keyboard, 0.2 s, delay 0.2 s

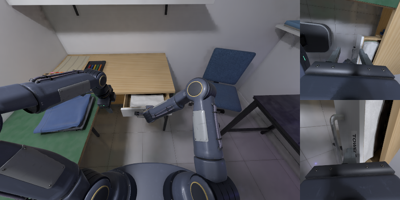R -4 715 495, -2 77 64, -3 -64 77, 0. L -216 488 382, 0 98 17, -3 -17 98, 60. Base. Head 0 49. Camera 1460, 0 75 66, 100 0 0

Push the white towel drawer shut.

R> a1 w24 i2
